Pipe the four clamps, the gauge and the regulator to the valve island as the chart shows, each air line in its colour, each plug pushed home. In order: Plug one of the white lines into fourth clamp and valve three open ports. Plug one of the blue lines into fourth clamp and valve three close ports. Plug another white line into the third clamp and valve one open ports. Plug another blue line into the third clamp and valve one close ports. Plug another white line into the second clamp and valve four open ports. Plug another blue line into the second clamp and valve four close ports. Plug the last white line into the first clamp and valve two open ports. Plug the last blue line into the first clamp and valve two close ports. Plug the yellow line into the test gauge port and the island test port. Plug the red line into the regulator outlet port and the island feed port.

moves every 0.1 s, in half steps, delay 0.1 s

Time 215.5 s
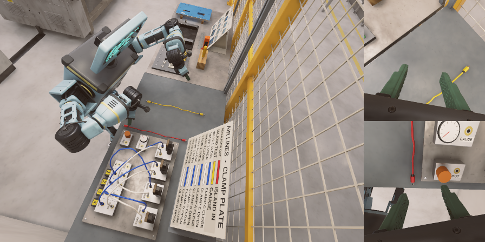C558 R451723384481598498508500400058e415671327 L534708464545587521542500409057e505668533

B508507556
B506505545
B504503532
B502502517
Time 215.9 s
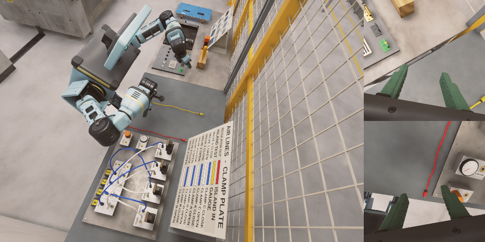C558 R470723399482598495528500404058e442671335 L535708494540587529559500419057e495668554

hold
hold
hold
hold
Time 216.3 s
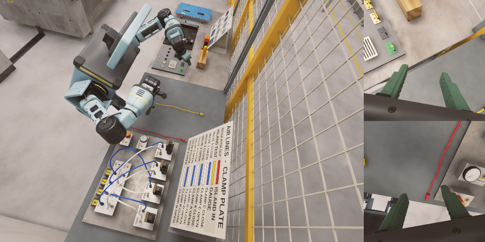C558 R472723402482598494531500405058e447671337 L535708499539587531561500421057e493668557

hold
R501500502 L502500499500502500500
R500504511500506504500 L508504493503510497500
R500510523497514510500 L519508482504518494500
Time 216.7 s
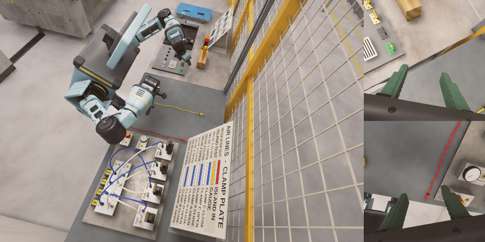C558 R472723402482598494530500405058e447671337 L535708498540586530560500420057e493668557

R503518542495522517500 L534516470508532488500
R503522559494530524500 L549520459508546482500
R501528572496536529500 L558524449509554478500
R501534578497540533500e558518559 L562528443508556476500e509520497
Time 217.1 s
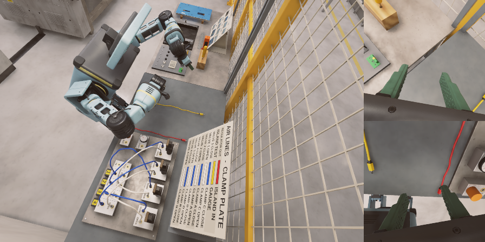C558 R473727412467594496512500401058e455671344 L543712491555580522537500407057e495670555

R500538581501538536500e553528557 L563530440506554476500e510522498
R498540580502536535500e549538552 L562530443502548478500e512528498
R497540572504526533500 L559530446499536481500e515528490
R496538563505518530500 L556530449498526484500
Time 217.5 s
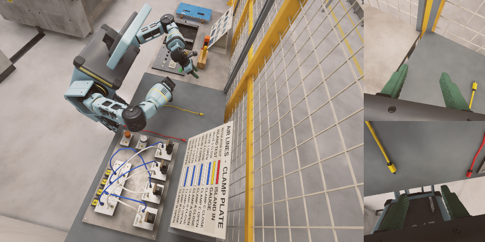C558 R473735429444582508485500401058e467677357 L556718479572569502502501400057e498675554

R494540553506510528500 L559534446499522485500
R491544546506504528500 L561538445499520485500
R488548543506500528500 L558540449498516488500
R489548538505500524500 L552536455498514490500
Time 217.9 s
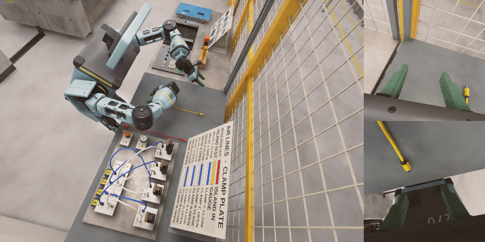C558 R472744440428568515479500402058e475688365 L568726467578562489486501401057e502681548

R490538529504500518500 L540526464497510492500
R492526520503500514500 L527518475498506494500
L513508489499504496500
R499504503
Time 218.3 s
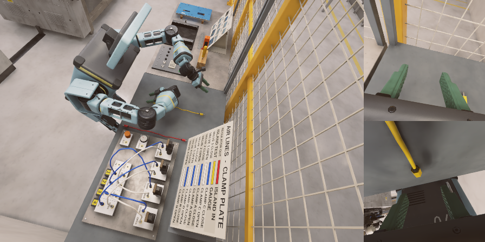C558 R470751446420557517480500402058e478699372 L576731460580558484480500402057e505687542

hold
hold
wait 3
R499500498
hold
